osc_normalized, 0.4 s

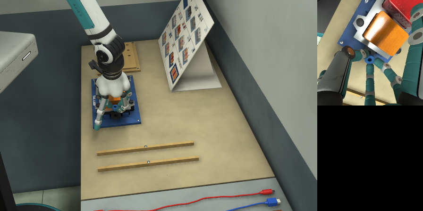R 436 159 70, -10 24 -97, 99 7 -8, 18, tips 0 -17 146, 102 -33 138, 9 13 147, -11 15 146, -102 -33 138. Base. Camera 882 -985 901, -21 80 -57, 97 23 -3

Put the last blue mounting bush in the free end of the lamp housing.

[-0.004, 0.004, -0.114, 0.013, 0.005, -0.001, 0.95, 0.000, 0.000, 0.000, 0.000, 0.000, 0.000, 0.000, 0.000, 0.000, 0.000, 0.000, 0.000, 0.000, 0.000, 0.000, 0.000, 0.000, 0.000]
